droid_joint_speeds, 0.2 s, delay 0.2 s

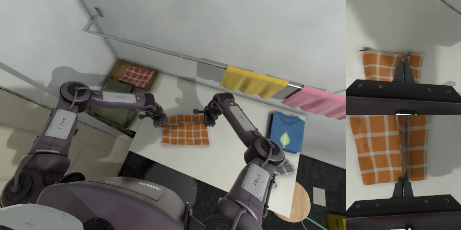R joints 58 30 -85 61 -67 -9 13, 499 -180 53, -9 13 -99, 97 24 -6, 2. L joints 78 19 -125 81 -45 -2 78, 442 77 53, -3 -11 -99, 97 24 -6, 2. Torso joints 892. Base. Camera 215 -129 988, 29 16 -94, 23 -97 -9

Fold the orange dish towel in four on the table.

[0.04, -0.35, -0.09, -0.65, 0.03, 0.16, -0.23, 1.00, -0.12, -0.13, -0.01, -0.45, 0.06, 0.23, -0.20, 1.00, 0.000, 0.000, 0.000, 0.00]
